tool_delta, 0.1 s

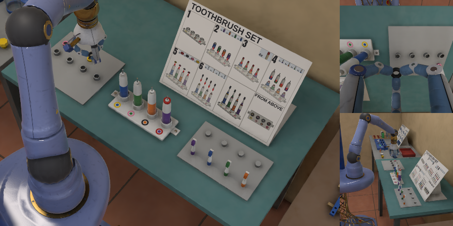R -198 1199 1040, -1 100 0, -41 -1 91, 16, tips 0 -16 132, 14 8 132, -13 7 131. Base. Camera 2186, 3 82 57, 100 -4 0

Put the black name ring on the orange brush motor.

R475457481501500500485t500507496i489494493m511494493 B500500500
